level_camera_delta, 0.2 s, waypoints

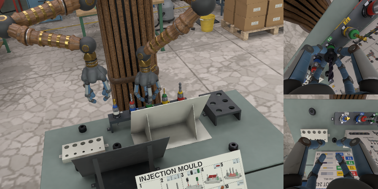R -297 757 1233, 1 100 0, 86 -1 -52, 58, tips 0 -39 179, 39 0 179, 0 39 179, -39 0 179. L -50 898 1398, 0 100 -1, 98 0 20, 41, tips 0 29 178, 30 0 177, -1 -31 178, -31 1 177. Base. Camera 1884, -5 53 85, 100 10 0

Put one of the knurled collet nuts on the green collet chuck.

R500500500500500500499t500500501i500500500m500500500r500500500 L499502500501555500485t500487494i485500494m500519490r516498493 B500500500
